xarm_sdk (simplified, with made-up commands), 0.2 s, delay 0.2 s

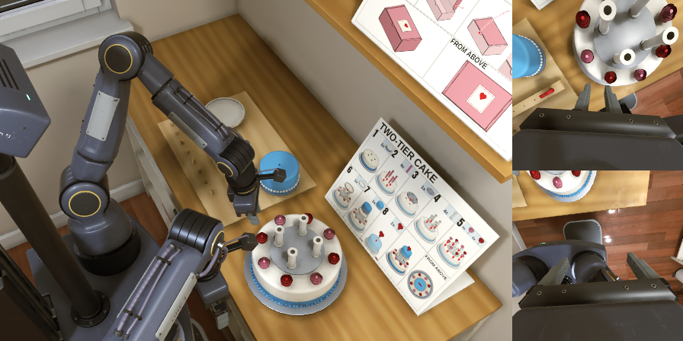R 200 -200 332, 0 0 -100, 0 -100 0, 110. L 415 19 163, 15 -11 -98, -55 -83 1, 25. Base. Camera 95 -614 1238, 28 55 -78, 88 -47 -1
right.set_servo_cartesian([200.2, -200.3, 332.4, -179.9, 0.0, 0.0])
right.set_gripper_position(850)
left.set_servo_cartesian([414.5, 19.2, 163.4, 179.5, -10.8, -33.4])
left.set_gripper_position(196)
base.move(0.0, 0.0, 0.0)

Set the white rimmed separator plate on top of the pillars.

right.set_servo_cartesian([200.3, -200.0, 332.5, -180.0, 0.0, 0.0])
left.set_servo_cartesian([443.6, 115.5, 155.4, 179.7, -8.4, -27.2])
left.set_gripper_position(172)
